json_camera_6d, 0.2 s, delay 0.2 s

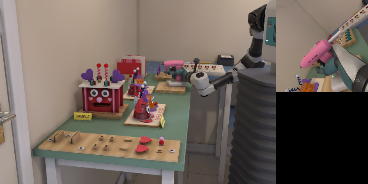R 170 -122 1702, -97 -4 25, 25 -37 90, 0, tips 17 19 124, 19 34 103, 5 36 101, -9 24 74, -18 24 84. Base. Camera 434, 0 -96 -27
{"arm": {"position": [0.170, -0.122, 1.702], "rotation": [-0.056, -0.930, -0.363, 0.246, -0.366, 0.898], "gripper": 0.000, "thumb": [0.017, 0.019, 0.124], "index": [0.019, 0.034, 0.103], "middle": [0.005, 0.036, 0.101], "ring": [-0.009, 0.024, 0.074], "little": [-0.018, 0.024, 0.084]}, "base": [0.000, 0.000, 0.000]}

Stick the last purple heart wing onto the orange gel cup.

{"arm": {"position": [0.171, -0.121, 1.705], "rotation": [-0.052, -0.934, -0.354, 0.250, -0.356, 0.901], "gripper": 0.005, "thumb": [0.017, 0.016, 0.124], "index": [0.020, 0.037, 0.104], "middle": [0.005, 0.038, 0.102], "ring": [-0.009, 0.026, 0.075], "little": [-0.019, 0.026, 0.085]}, "base": [0.000, 0.000, 0.000]}
